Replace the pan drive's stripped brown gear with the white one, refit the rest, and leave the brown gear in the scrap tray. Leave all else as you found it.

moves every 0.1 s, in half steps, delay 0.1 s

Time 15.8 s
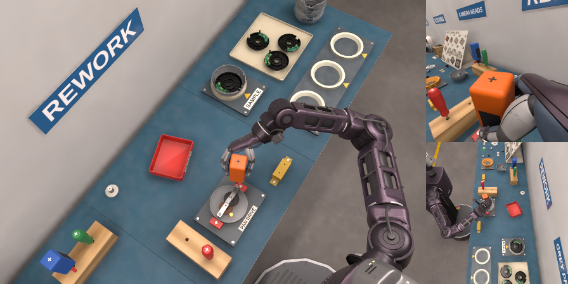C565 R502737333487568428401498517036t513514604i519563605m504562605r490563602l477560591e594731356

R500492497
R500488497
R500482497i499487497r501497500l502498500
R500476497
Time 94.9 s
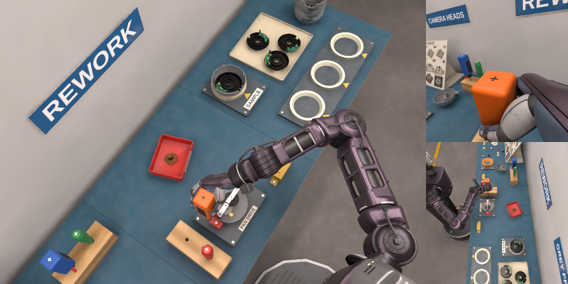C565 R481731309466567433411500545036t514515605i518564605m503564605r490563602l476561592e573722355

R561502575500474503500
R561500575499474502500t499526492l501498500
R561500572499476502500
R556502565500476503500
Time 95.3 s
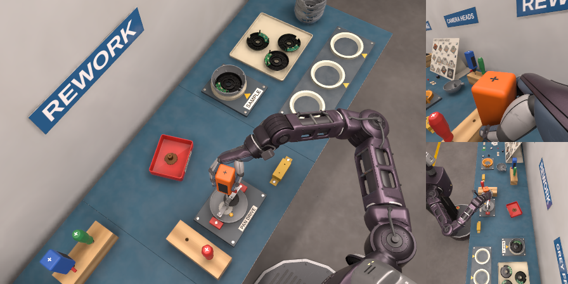C565 R495731325478565428404498528036t513515605i518564605m503563605r490563602l476561592e589725356

R539512545502484501500
R518520519501492498500
R505516504
hold
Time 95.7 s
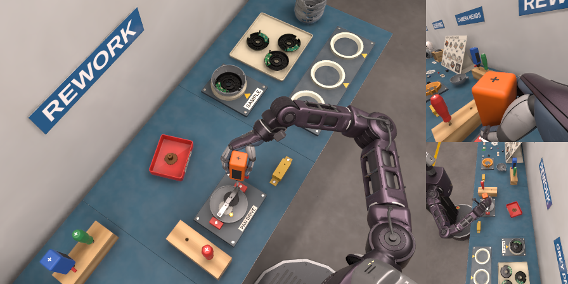C565 R502734333484565426402498519036t513514604i518564605m503563605r490563602l476561592e595728355

R500500497
hold
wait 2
R498504499e497512500
R498508499e497514500
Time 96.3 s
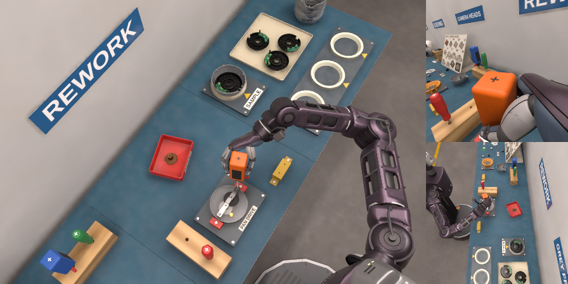C565 R502735333485566426402498519036t513515604i518564605m503563605r490563602l476561592e595728355

R498510499e500508500
R500508497
R500506497
R500502497
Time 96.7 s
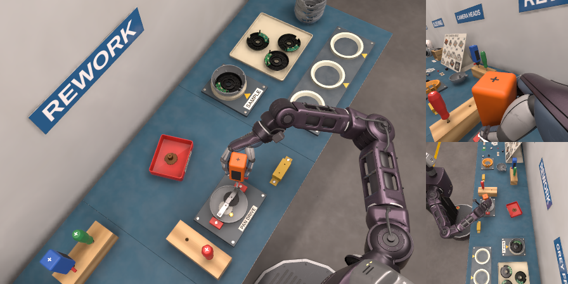C565 R502737333485565426402498519036t513515604i518564605m503563605r490563602l476561592e595730355

hold
hold
Rt499526493i499487497l502498500
hold
R500500497
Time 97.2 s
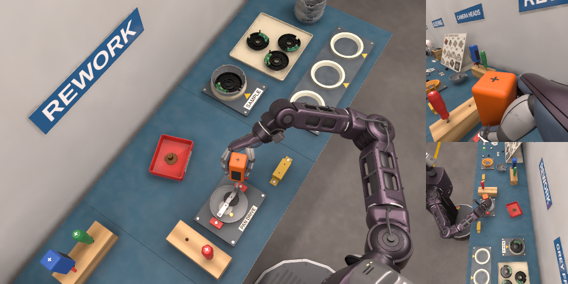C565 R502737333485565426402498519037t513514604i518564605m503563605r490563602l477561592e595730355

R500504497l501499500
R500508497
R500510497
R498512499
R498512499
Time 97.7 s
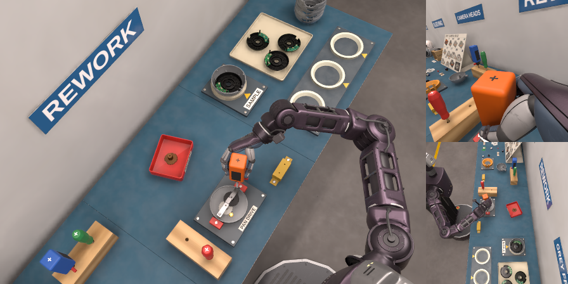C565 R502737333484565426402497519036t513515604i518564605m504563605r490563602l477562592e595730355

R498512499
hold
hold
R498512499
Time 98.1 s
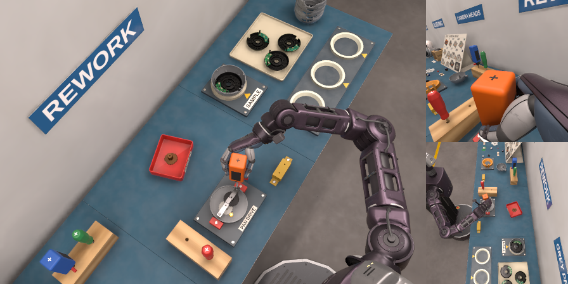C565 R502738333484565426402497519036t514515604i518564605m504563605r490563602l477562592e595731355

hold
hold
R500512497
hold
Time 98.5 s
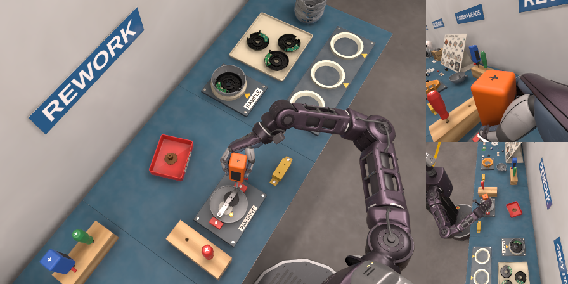C565 R502738333484565426402497519036t514515604i518564605m504563605r490563602l477562592e595731355

R498512499t497526493l499499500
hold
R498512499
hold
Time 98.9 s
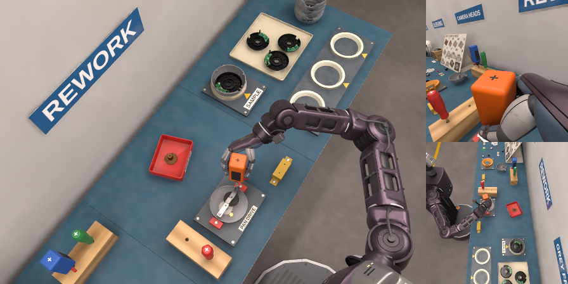C565 R502738333484565426402497519036t514515604i518564605m504563605r490563602l477562592e595731355

hold
R498514499
hold
Rt496526493l500498500
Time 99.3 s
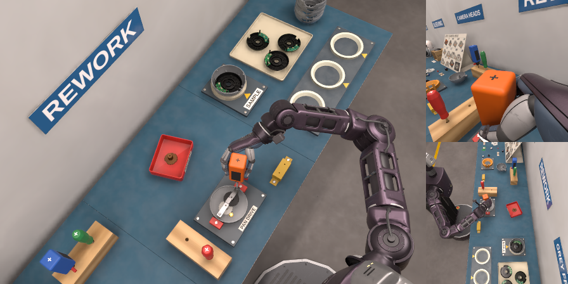C565 R502738333484565426402497519036t514515604i518564605m504563605r490563602l477562592e595731355

hold
hold
hold
hold
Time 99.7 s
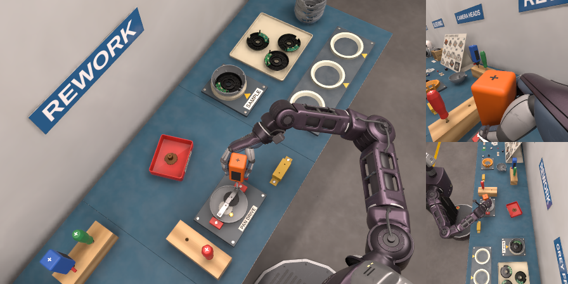C565 R502738333484565426402497519036t514515604i518564605m504563605r490563602l477561592e595731355

hold
hold
hold
Rt495526493m501492498
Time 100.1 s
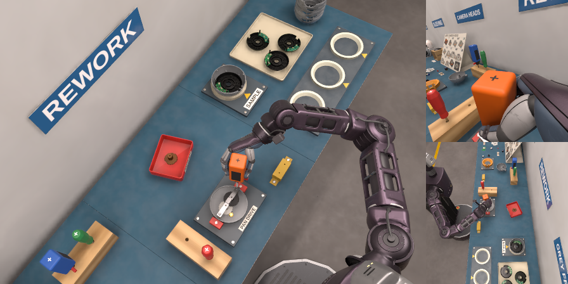C565 R502738333484565426402497519036t514515604i518564605m504563605r490563602l477561592e595731355

hold
hold
hold
R498510499500500500500
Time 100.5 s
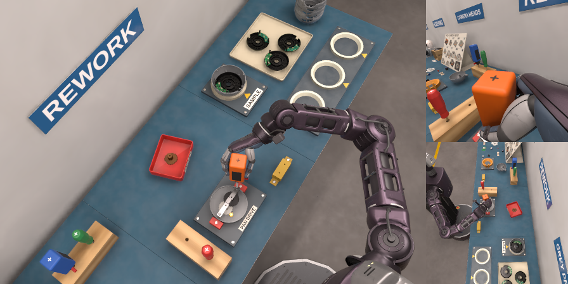C565 R502738333484565426402497518037t512514604i518563605m505563605r490563602l476562592e595731355

hold
Rt498527493i499489498l501498500
hold
Rt501527493m499493498l500498500
